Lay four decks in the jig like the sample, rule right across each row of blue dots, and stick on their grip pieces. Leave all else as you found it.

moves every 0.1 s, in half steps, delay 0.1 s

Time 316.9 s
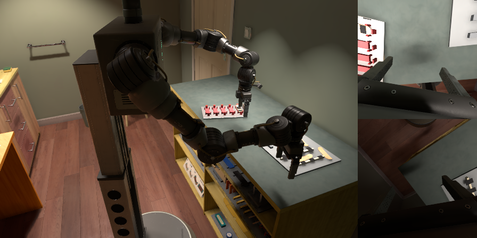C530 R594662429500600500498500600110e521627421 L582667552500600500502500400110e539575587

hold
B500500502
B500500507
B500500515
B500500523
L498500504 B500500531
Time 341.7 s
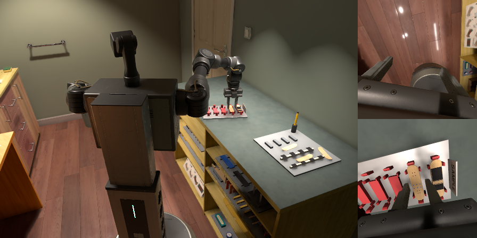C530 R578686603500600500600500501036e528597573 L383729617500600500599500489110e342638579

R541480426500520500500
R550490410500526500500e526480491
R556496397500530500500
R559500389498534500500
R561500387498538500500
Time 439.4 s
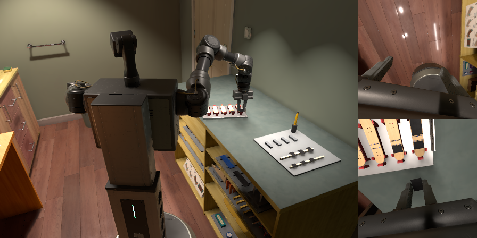C530 R586679580500600499600500508024e533579567 L383729617500600500599500489110e342637579

R463508612502508500500
R470520593502506500500
R477530573502504500500
R486536545e505544514
R493534522500502500500
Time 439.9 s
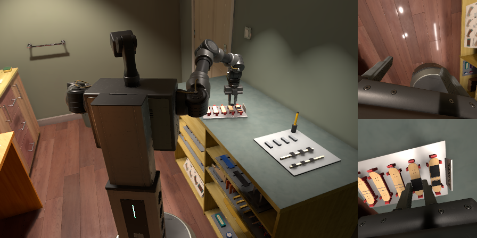C530 R577683605500600500600500503024e532585570 L383729617500600500599500489110e342637579

R498522506
R500508502
hold
hold
hold
hold
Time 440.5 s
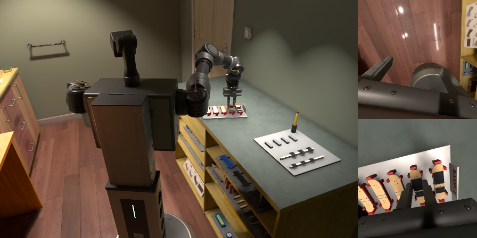C530 R577687606500600500600500502024e532590571 L383729617500600500599500489110e342637579

hold
R500506498
R500512498
R500514498
R500512500
R498508500
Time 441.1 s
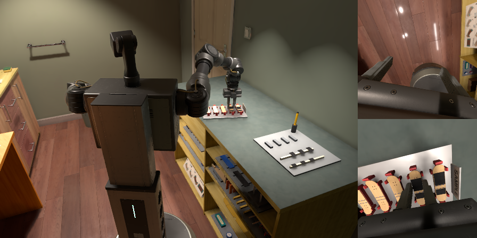C530 R577689606500600500600500502024e532591572 L383729617500600500599500489110e342637579

R498506500
hold
R500502500500500500506
hold
hold
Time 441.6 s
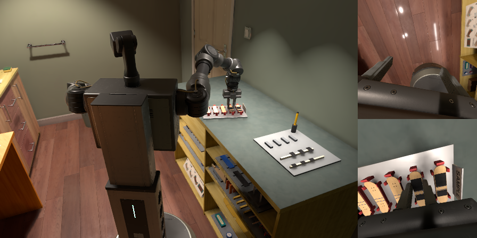C530 R577690606500600500600500502025e532592572 L383729617500600500599500489110e342637579

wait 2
R500496498
R500492498
R500492500
hold
R500498500
